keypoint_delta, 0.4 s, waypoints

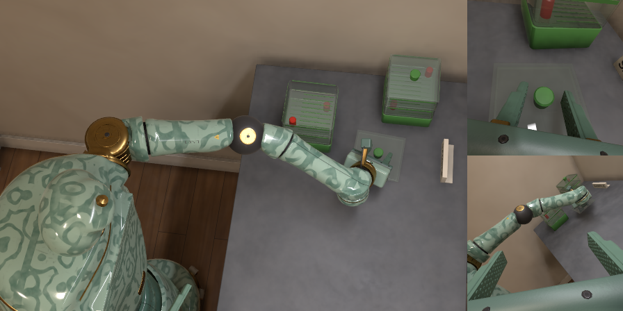R -162 1463 326, 40 25 88, 79 40 -47, 110. L 243 1774 793, 41 60 69, 86 -2 -50, 46. Base. Camera 1801, -7 91 41, 100 8 0

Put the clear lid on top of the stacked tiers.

R500500500 L500500500466500520533498481
